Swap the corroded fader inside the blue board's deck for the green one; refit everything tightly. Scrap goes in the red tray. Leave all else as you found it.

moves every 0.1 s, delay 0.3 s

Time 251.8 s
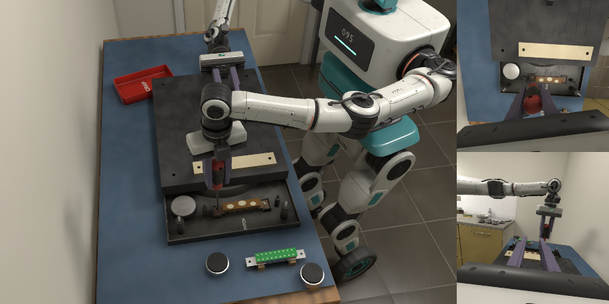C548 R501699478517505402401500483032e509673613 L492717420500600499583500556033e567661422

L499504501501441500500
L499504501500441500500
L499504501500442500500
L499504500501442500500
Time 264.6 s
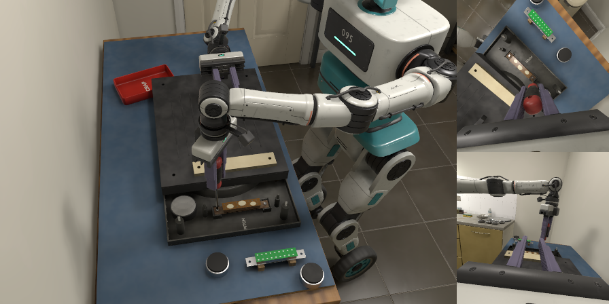C548 R501699478517505402401500483032e509673613 L492716420500600500437500422033e566659424

L500499501500560501500
L501499500500560501500
L501500499500559500500
L501500500500559500500
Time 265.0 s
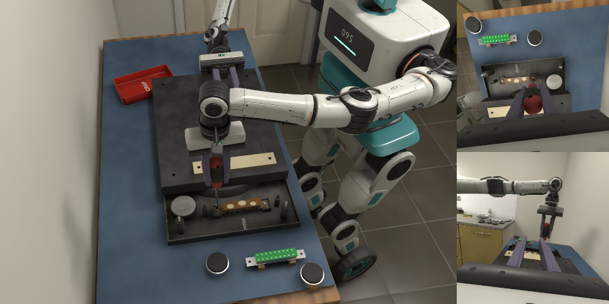C548 R501699478517505402401500483032e509673614 L492716421500600500400500501033e566659424

L500500501500560500500
L501500500500560500500
L501500500500559500500
L501500499500559500500
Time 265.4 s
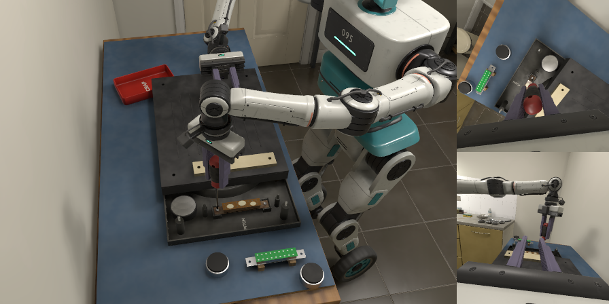C548 R501699478517505402401500483032e509673614 L492716421500600500438500578033e566660423

L500500499500560500500
L500500499500560500500
L500500499500560500500
L500499499500559500500
